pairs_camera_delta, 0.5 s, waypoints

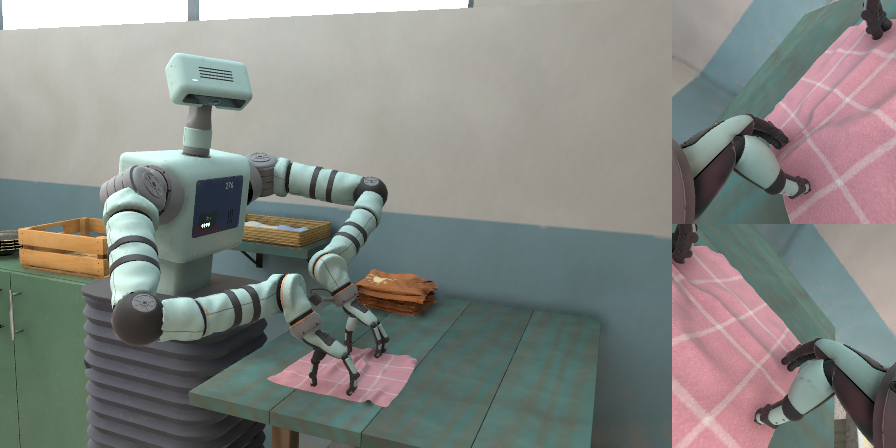R -7 316 1229, -3 99 16, 93 8 -35, 65, tips 13 1 104, 17 79 105, 3 78 105. L 62 286 1419, -3 99 16, -93 -9 35, 54, tips 13 -7 105, 18 -73 105, 3 -74 105. Base. Camera 1324, 3 -99 -16

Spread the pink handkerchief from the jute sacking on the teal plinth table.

R: position x=+0 y=+3 z=+0 rotation rx=+0.3 ry=+0.0 rz=+0.6 grip=+1 thumb thumb_x=+0 thumb_y=+0 thumb_z=+0 index index_x=+0 index_y=+0 index_z=+0 middle middle_x=+0 middle_y=+3 middle_z=+1 | L: position x=-2 y=+1 z=+1 rotation rx=+0.2 ry=-0.1 rz=+0.3 grip=+25 thumb thumb_x=+0 thumb_y=+12 thumb_z=+0 index index_x=+0 index_y=-11 index_z=+0 middle middle_x=+0 middle_y=-13 middle_z=+1 | base forward=+0 left=+1 turn_left=+0.0
